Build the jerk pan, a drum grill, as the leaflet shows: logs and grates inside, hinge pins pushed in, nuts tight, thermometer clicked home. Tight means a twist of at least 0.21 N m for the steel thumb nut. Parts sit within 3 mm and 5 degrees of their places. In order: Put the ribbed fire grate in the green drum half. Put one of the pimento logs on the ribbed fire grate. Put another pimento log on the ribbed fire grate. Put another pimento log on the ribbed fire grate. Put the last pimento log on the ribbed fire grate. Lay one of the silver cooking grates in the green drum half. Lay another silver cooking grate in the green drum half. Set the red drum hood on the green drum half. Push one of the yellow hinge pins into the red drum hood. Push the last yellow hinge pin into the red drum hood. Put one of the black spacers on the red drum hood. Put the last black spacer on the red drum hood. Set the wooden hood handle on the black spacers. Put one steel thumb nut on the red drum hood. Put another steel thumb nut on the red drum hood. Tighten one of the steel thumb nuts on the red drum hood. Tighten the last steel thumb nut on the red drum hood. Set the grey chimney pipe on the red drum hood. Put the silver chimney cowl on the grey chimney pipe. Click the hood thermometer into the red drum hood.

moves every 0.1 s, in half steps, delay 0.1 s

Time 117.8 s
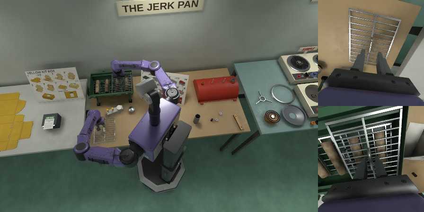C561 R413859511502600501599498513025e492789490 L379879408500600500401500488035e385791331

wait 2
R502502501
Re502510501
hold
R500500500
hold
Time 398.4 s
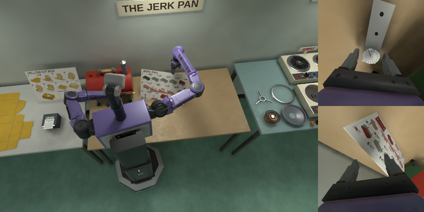C561 R534824513500600500437500422074e564777434 L409891460500600500453500588068e345794425

L500500500500500500460
L500500500500500500490
L500500500500500500490
L500500500500500500490
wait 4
L500480500
L500462500
L500448500500494500500
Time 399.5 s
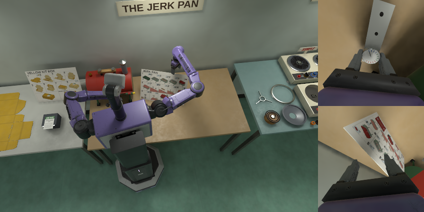C561 R534824513500600500437500422074e564777434 L409889460500600501453499588048e344793425

L498446499500488500500e485470494
L498440499500474500500
L497432501500464500500
L497424501498454499500
L497420501498450499500e493446495
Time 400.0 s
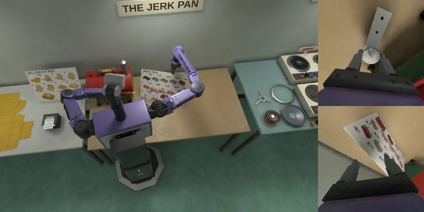C561 R534824513500600500437500422074e564777434 L408876460500600501438499579048e342785424

Re500502500 L497418503500448500500e490446492
L494418504500448500500
L490420509500448500500
L484420513500448500500
L478422517500448500500e493450484
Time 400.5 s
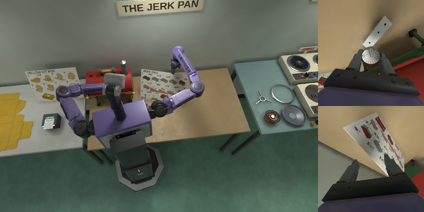C561 R534824513500600500437500422074e564777435 L407860461500600501414500552048e340773422

L472424521500448500500
L469426524498448499500
L465428527498448499500
L465430529500448500500
L463432528499448502500e496458479
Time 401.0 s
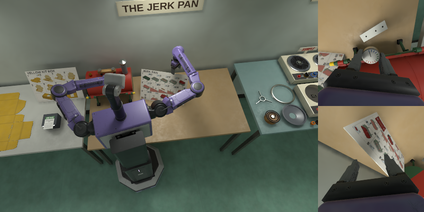C561 R534824513500600500437500422074e564777435 L401845466500600500402500518048e338763417

L459434531499448502500e496462479
L456436534500448500500e497468481
L453440537500448500500e499468482
L453442537500448500500e500472485
L453442537500448500500
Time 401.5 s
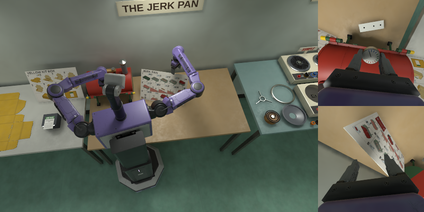C561 R534824513500600500437500422074e564777435 L393833473500600500402500482048e337756413

L453442537500448500500
L453442537500448500500
L452442539500448500500
L452442539500448500500e511476494
L450444538500448500500e512480496
